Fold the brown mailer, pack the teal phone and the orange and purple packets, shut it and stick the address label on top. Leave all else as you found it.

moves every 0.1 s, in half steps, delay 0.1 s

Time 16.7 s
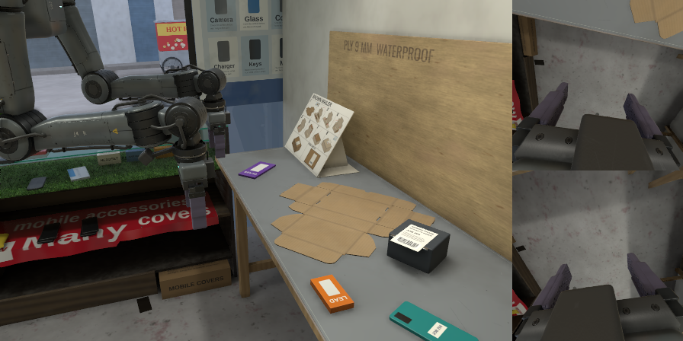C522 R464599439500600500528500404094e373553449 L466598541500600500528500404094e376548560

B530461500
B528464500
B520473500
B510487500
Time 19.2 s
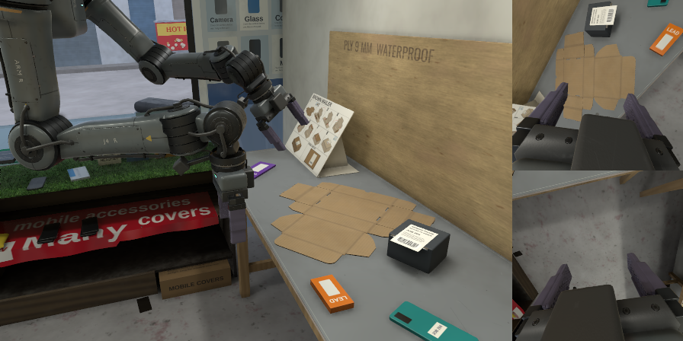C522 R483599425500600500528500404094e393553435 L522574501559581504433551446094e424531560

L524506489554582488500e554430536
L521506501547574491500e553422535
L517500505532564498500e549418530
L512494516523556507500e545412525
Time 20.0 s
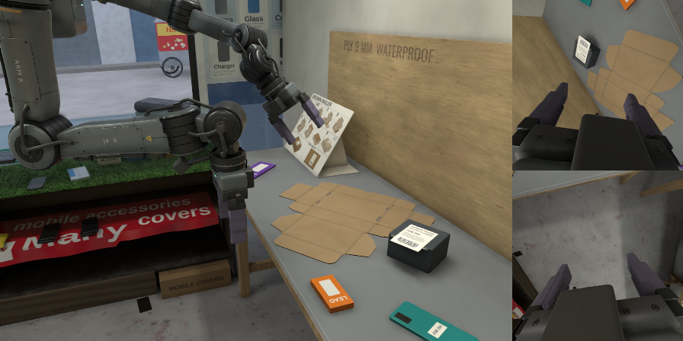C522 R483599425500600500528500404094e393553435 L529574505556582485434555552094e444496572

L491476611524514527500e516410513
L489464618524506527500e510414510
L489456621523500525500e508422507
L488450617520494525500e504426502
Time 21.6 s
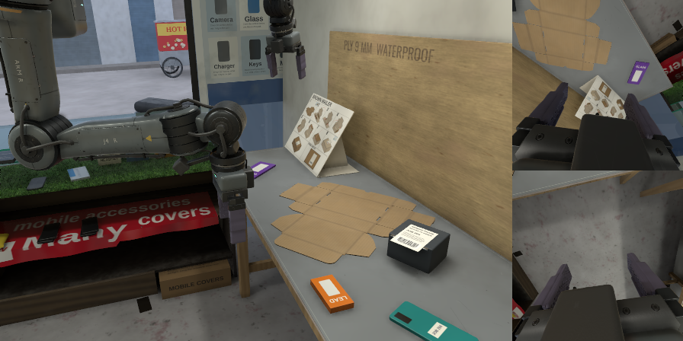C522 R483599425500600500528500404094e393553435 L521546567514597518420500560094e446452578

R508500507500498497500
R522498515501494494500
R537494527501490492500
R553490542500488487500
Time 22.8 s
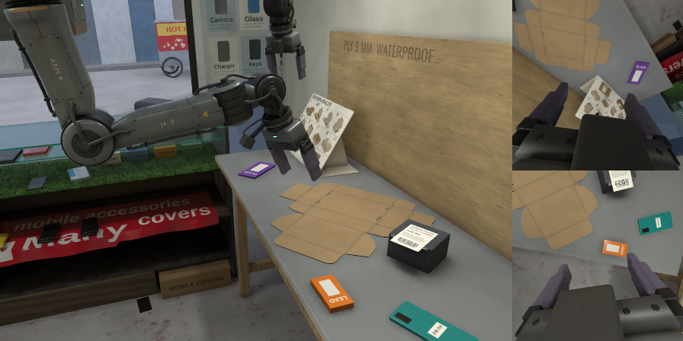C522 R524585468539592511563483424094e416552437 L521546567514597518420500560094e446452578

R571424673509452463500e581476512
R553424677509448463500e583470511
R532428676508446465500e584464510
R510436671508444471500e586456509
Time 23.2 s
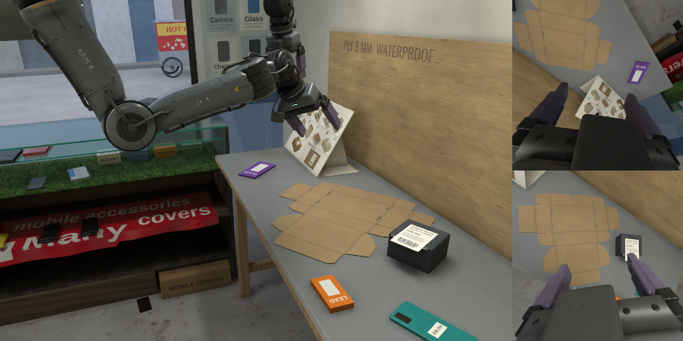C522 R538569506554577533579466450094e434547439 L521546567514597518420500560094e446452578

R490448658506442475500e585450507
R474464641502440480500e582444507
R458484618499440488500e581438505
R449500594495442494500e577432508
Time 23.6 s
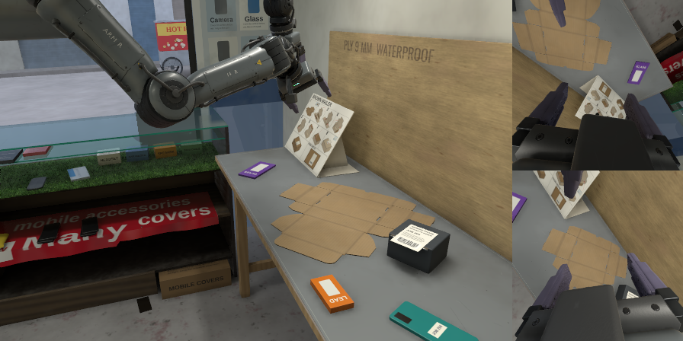C522 R536559539547567557587452486094e453536441 L521546567514597518420500560094e446452578

R444516565491446502500e571426510
R445530536485452510500e566422512
R452536510480460513500e559420517
R459538487477466516500e552420517
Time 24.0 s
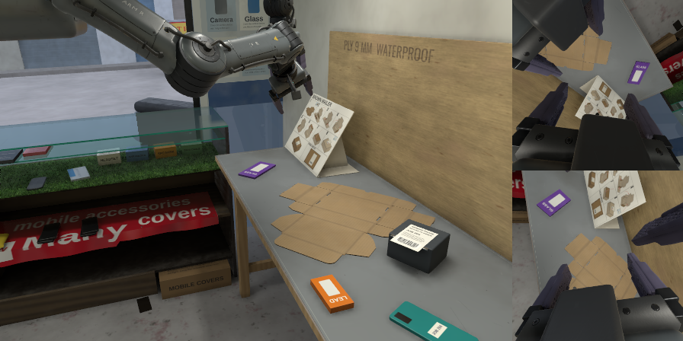C522 R524564552521574564586455523094e469520443 L521546567514597518420500560094e446452578

R468536469474472518500e543420522
R478530456472480520500e535422525
R487522452471488518500e529424530
R496514450471492515500e522428534
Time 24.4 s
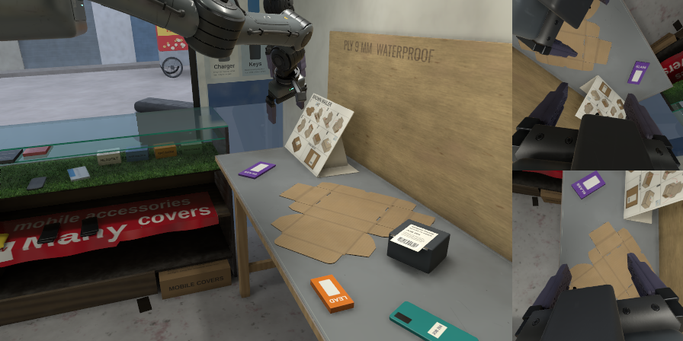C522 R518571544500586550585473546094e478503447 L521546567514597518420500560094e446452578

R503504449472496512500e514432534
R512496450472500510500e508438539
R519488450473504508500e505440539
R526480452475506504500e503442536 L500500500
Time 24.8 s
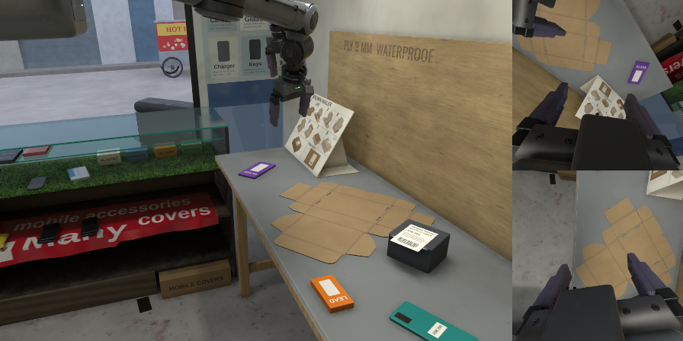C522 R519572533491595531585491551094e482489454 L521546567514597518420500560094e446452578

R533472451476510501500e499444534
R537464450477512500500e496448531
R540458453480512498500e495456527
R539456456482512496500e494460525
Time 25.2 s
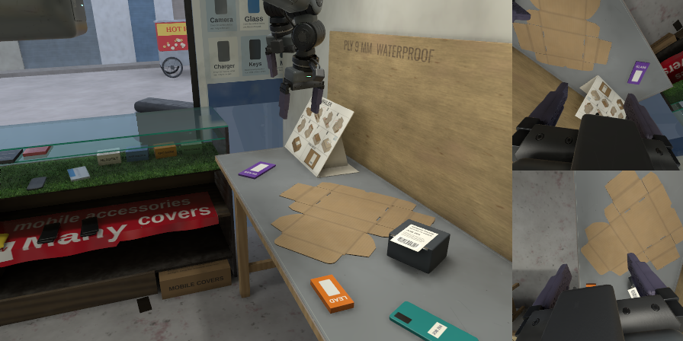C522 R527565522492599515589500545094e482476461 L521546567514597518420500560094e446452578

R537454460485514497500e495462522
R534454466486514496500e493466521
R533454471489512493500e494470512
R527460476491510495500e496476514
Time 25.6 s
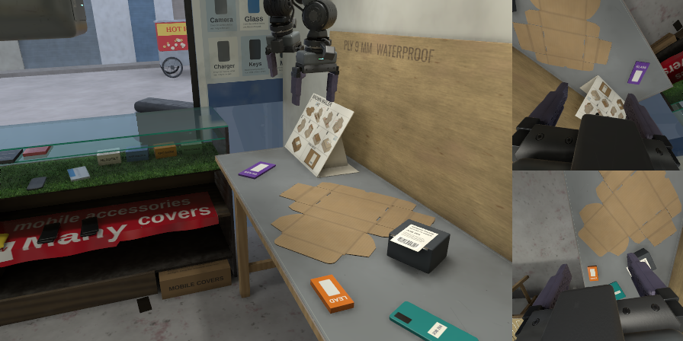C522 R535554514496600505593502535094e481468465 L521546567514597518420500560094e446452578

R522466480492510496500e496478511
R516474485495508497500e495484507
R511480489
R508488494499502498500
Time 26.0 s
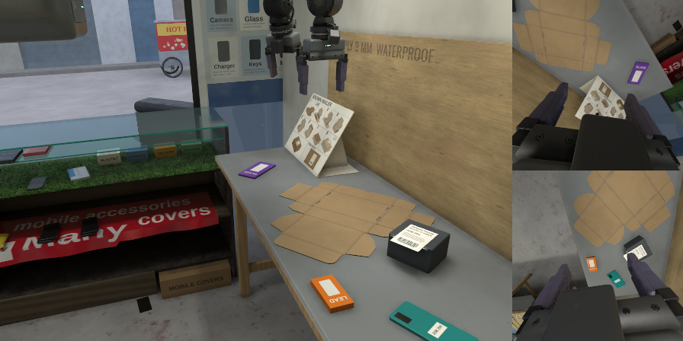C522 R540547510500600500596500529094e480463467 L521545567514597518420500560094e446453578

hold
hold
hold
hold
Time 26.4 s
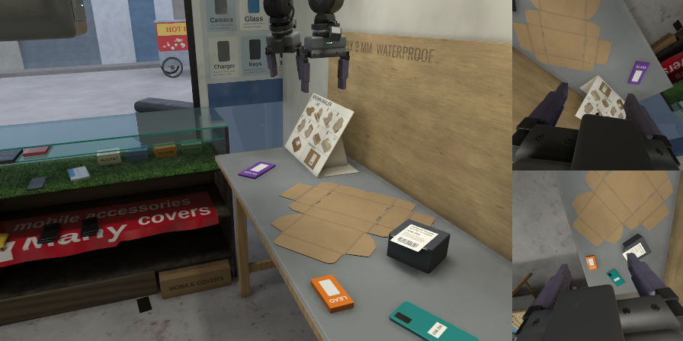C522 R540546509500600500596500529094e480463467 L521546567514597518420500560094e446452578

hold
R500504500 L500504500
R500510500e500510503 L500510500e502508496
R500518500e498518501 L500518500e502516496
R498524501e500524500 L500524500e500526497
R500530500e500530500 L500530500e500532500
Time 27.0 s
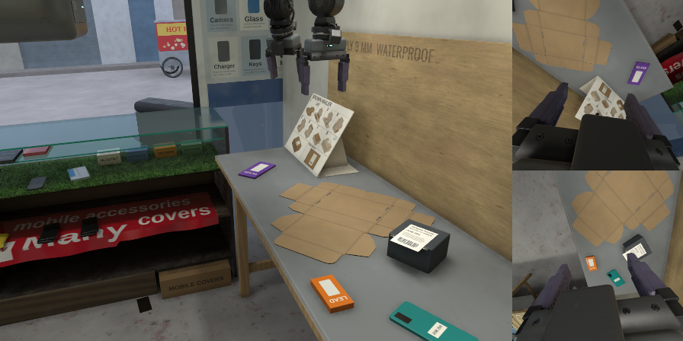C522 R540549509500600500596500529094e480465468 L521548567514597518420500560094e446454578

R500534500e500536500 L500534500e500536500
R500542500e500542500 L500542500e502542499
R500550500e500546500 L498548501e502546499
R500554500e498548501 L500554500e502550499
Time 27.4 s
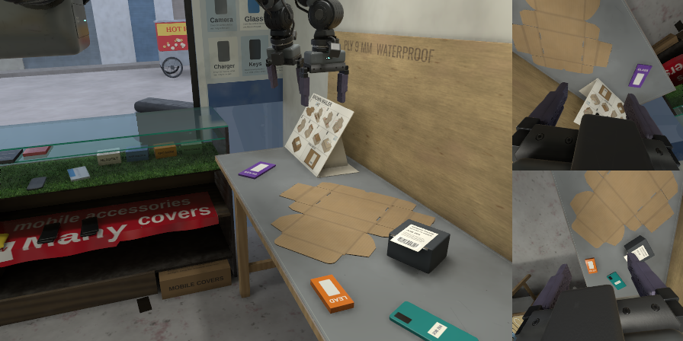C522 R540557509500600500596500529094e480473468 L521556567514597518420500560094e446462578

R500548500e500548500 L500550500e502548499
R500544500e500546500 L499546498e502546499
R500542500e500542500 L500540500e500542500
R500542500e500540500 L498540501e500540500
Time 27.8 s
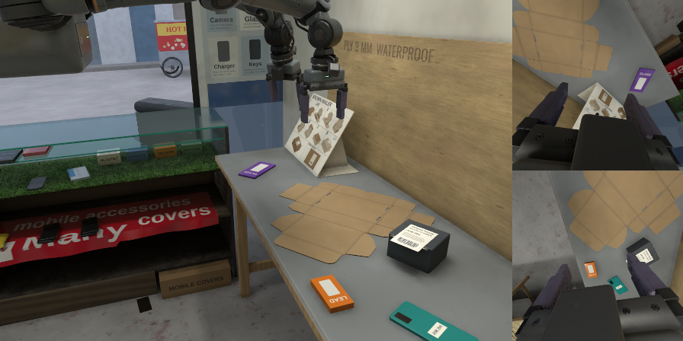C522 R540568509500600500596500529094e480483468 L521567567514597518420500560094e446473577

R500540500e500540500 L498542501e502542499
R500538500e500540500 L500540500e502542499
R500540500e500540500 L500540500e500540497
R500544500e500542500 L500542500e500542497
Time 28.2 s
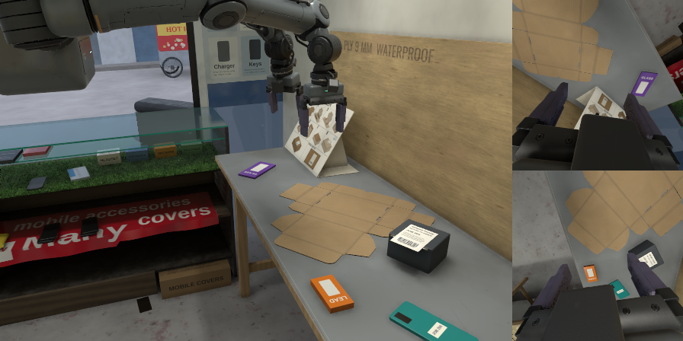C522 R540577509500600500596500529094e480492468 L521576567514597518420500560094e446482578

R500546500e500544500 L499544498e502546499
R500540500e500542500 L500540500e500544500
R500540500e500542500 L501542502e502544499
R500540500e500540500 L500542500e502542499
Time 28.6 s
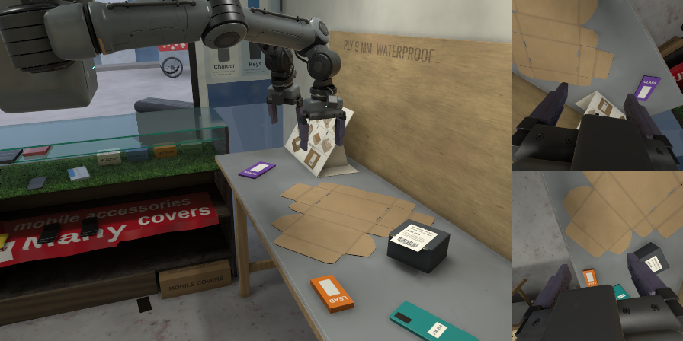C522 R540586509500600500596500529094e480502468 L521586567514597518420500560094e446492578

R500540500e500540500 L499540498e502540499
R500540500e500540500 L500538500e499540498
R500542500e500542500 L500542500e502542499
R500540500e500540500 L500542500e502540499
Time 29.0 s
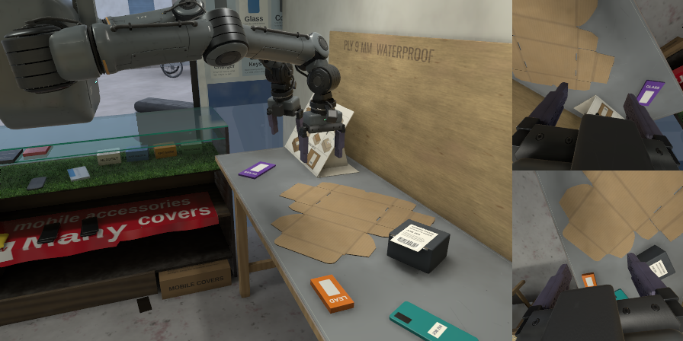C522 R540595509500600500596500529094e480511468 L521595567514597518420500560094e446501578

R500538500e500538500 L500538500e502538499
R500538500e500538500 L500536500e500538500
R500538500e500538500 L500536500e500540500
R500540500e500540500 L500540500e502540499
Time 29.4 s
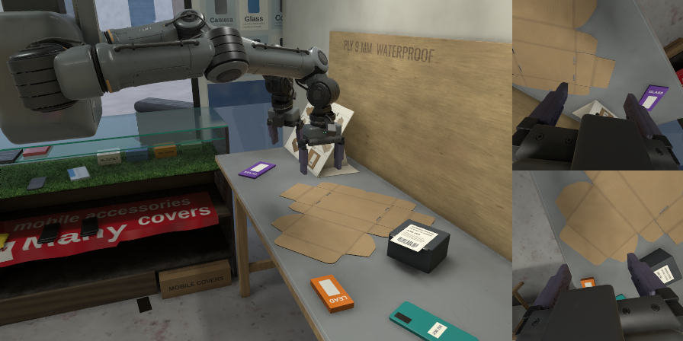C522 R540604509500600500596500529094e480520468 L521603567514597518420500560094e446509578

R500538500e500538500 L500540500e500538497
R500540500e500540500 L500540500e502540499
R500538500e500538500 L498536501e500540500
R500540500e500540500 L498540501e500540500
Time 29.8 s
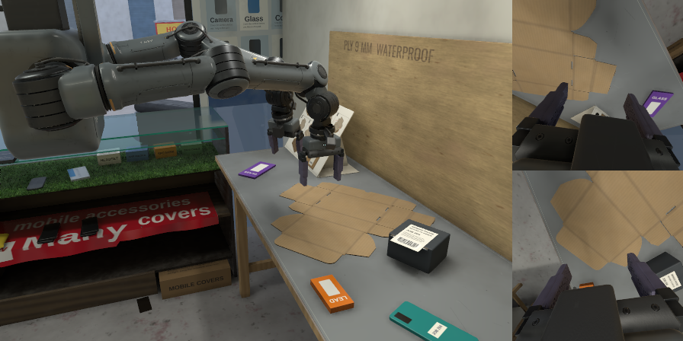C522 R540613509500600500596500529094e480528468 L521612567514597518420500560094e446518577

R500542500e500542500 L500544500e500544497
R500546500e500544500 L500546500e500546497
R500544500e500544500 L500544500e502546499
R500542500e500544500 L500542500e502544499
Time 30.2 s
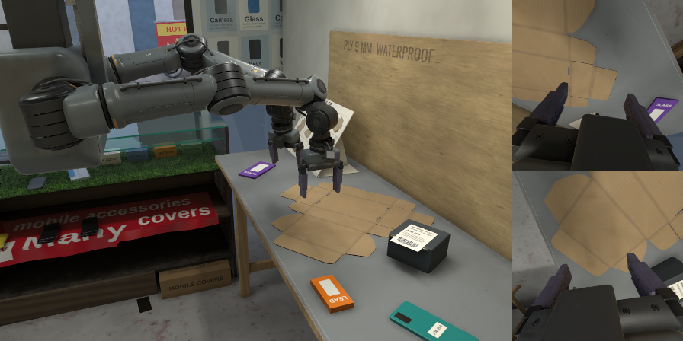C522 R540622509500600500596500529094e480538468 L521622567514597518420500560094e446527577

R500542500e500542500 L500542500e502542499
R500540500e500540500 L500540500e502540499
R500536500e500536500 L500536500e500538500
R500532500e500534500 L500532500e499536498
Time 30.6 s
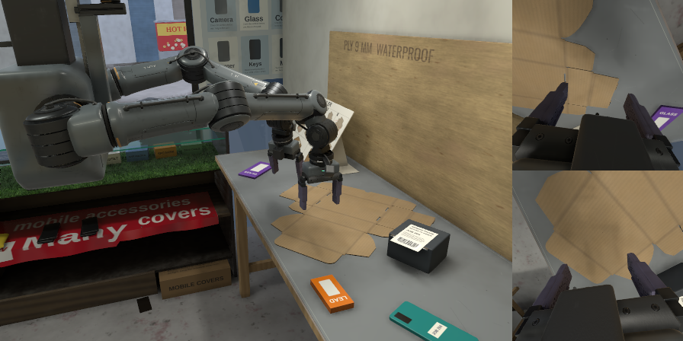C522 R540632509500600500596500529094e480547468 L521631567514597518420500560094e446537578

R500526500e500530500 L500524500e499530498
R500518500e500522500 L500518500e499522498
R502510499 L500510500e502512499
hold
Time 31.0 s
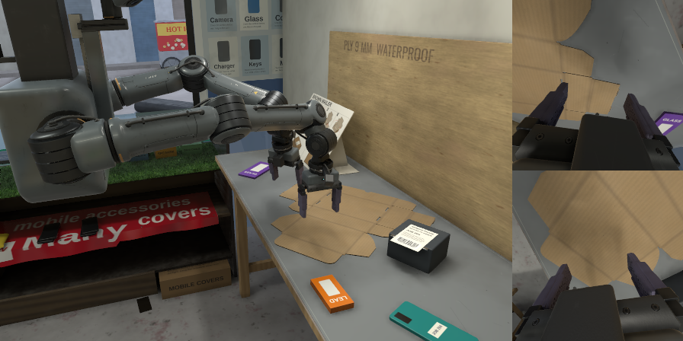C522 R540637509500600500596500529094e480553468 L521636567514597518420500560094e446543578

hold
hold
R498502501 L500502500
hold
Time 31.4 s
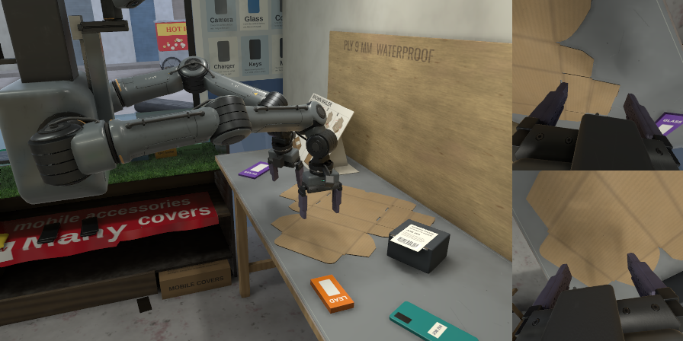C522 R540638509500600500596500529094e480554467 L521637567514597518420500560094e446543578

R500504500500500500492
R501516502
R500534503 L500504500500500500460
R498558504 L500514503501500502460
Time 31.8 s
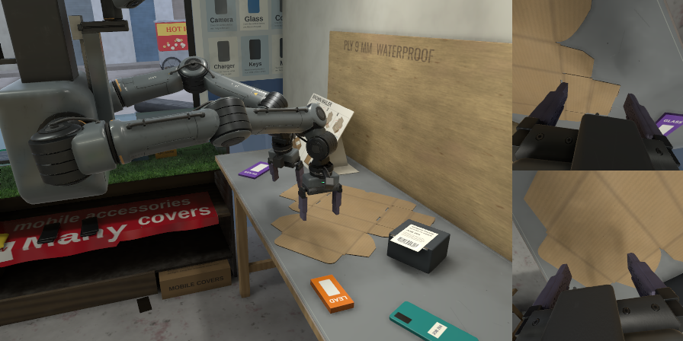C522 R540640509500600500596500529087e480555468 L521637567514597518420500560094e446543578

R500574503 L500530503501500502460
R500564503 L498552501
R500546503 L498568504500500500460
R501534502 L500558503500500500460
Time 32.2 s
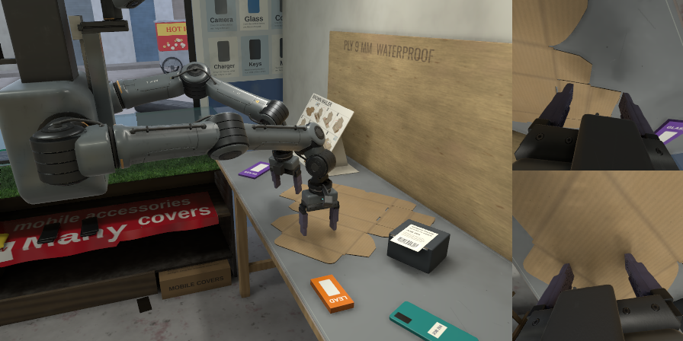C522 R540654510500600500596500529086e478564472 L521646568513597518420499560070e447548577

R500526500 L502538499499500498460
R502514499 L502518499499500498460
R502512499 L500506500500500500466
hold
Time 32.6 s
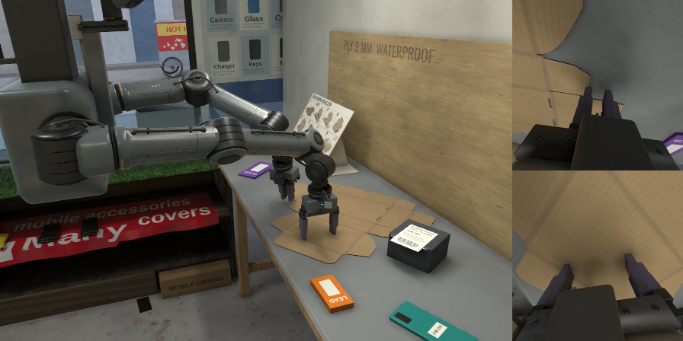C522 R540657510500600500596500529086e477568473 L521653568513598518420500559012e448554576

hold
L503512498
L506524498e504528492
L505520496e505526496
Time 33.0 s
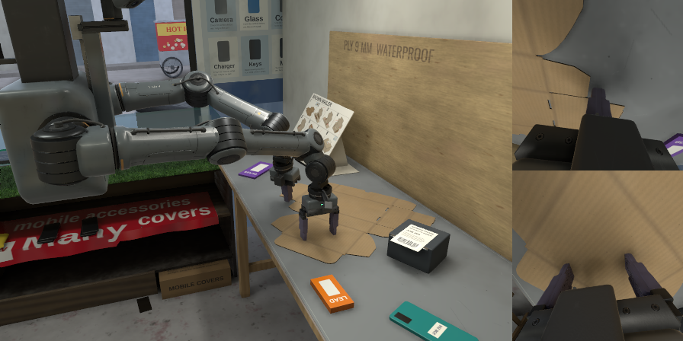C522 R540657510500600500596500529086e477568473 L522655568513597518420500560000e448555575

L503510498
L506504495
L509502493
L509502493
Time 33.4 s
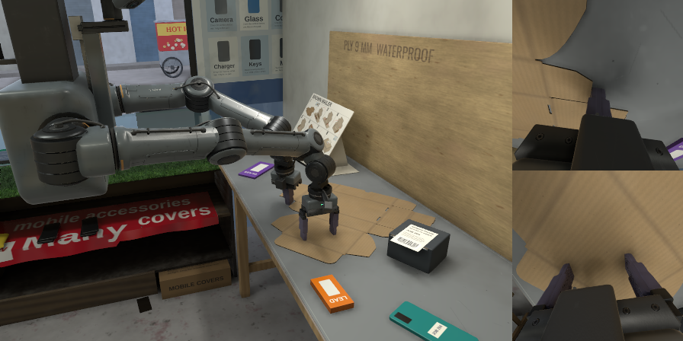C522 R540657510500600500596500529086e477568473 L523657567513598518420500560000e449559574

hold
L505496496
L505492496
L503486495
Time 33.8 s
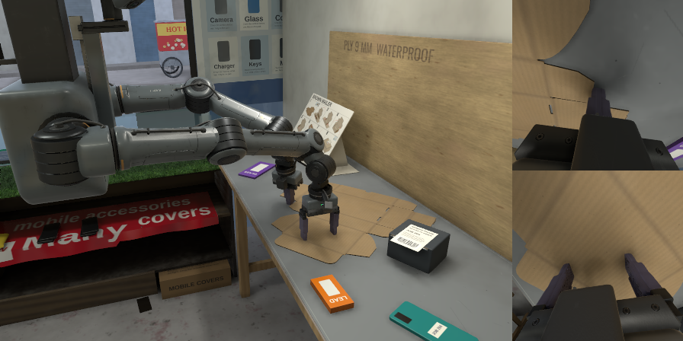C522 R540657510500600500596500528086e477568473 L523656567513597518420499559000e449559572

L503480495
L505474493
L508468491
L514464486
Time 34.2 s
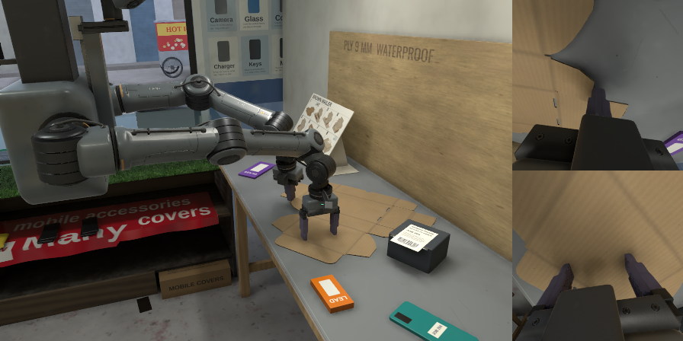C522 R540657510500600500596500528086e477568474 L524652566513597519420499559000e449557572

L521462481
L529466475499502496500
L535472470498502494500
L540486466493500491500
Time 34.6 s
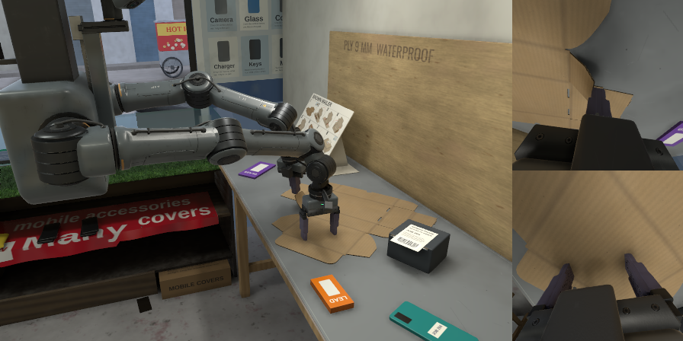C522 R540657510500600500596500528086e477568474 L529643563514597518420500560000e450554567

L543500464488500484500
L539508469485500481500
L537514473487500480500
L536520471485500481500
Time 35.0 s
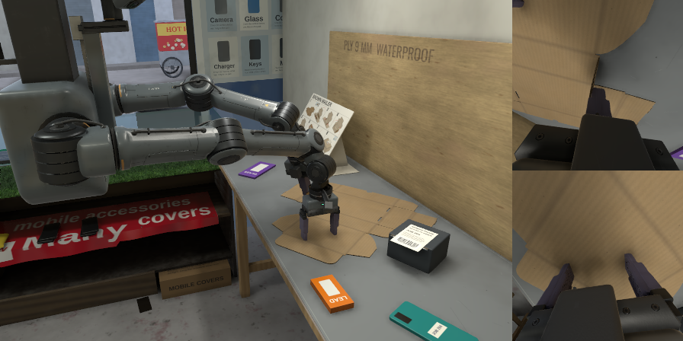C522 R540657510500600500596500528086e477568474 L538643556525596510421515559000e451556565

L533522474486500483500
L527528479488500482500
L522532483489500483500
L516532488493500491500
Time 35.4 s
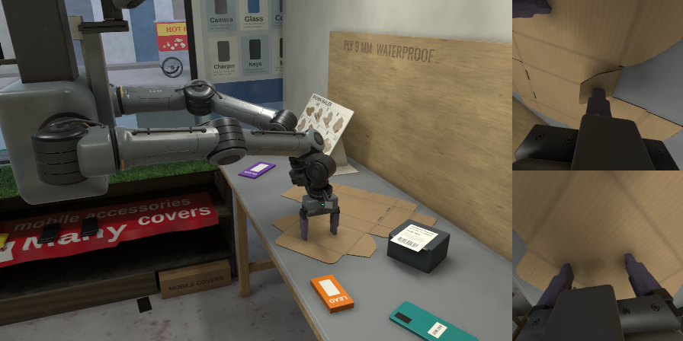C522 R540657510500600500596500528086e477568474 L545649550538593501424531557000e450560568

L511530491
L505526493
L500518497
L499510498
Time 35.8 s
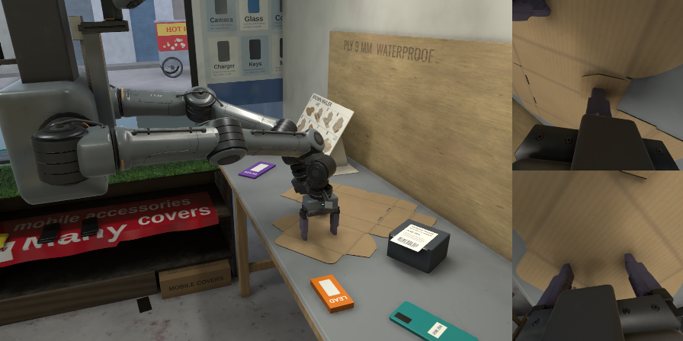C522 R540657510500600500596500528086e477568474 L547654549540592499425534556000e450566567

hold
hold
L497504500
L494490502
L486472508501500502500
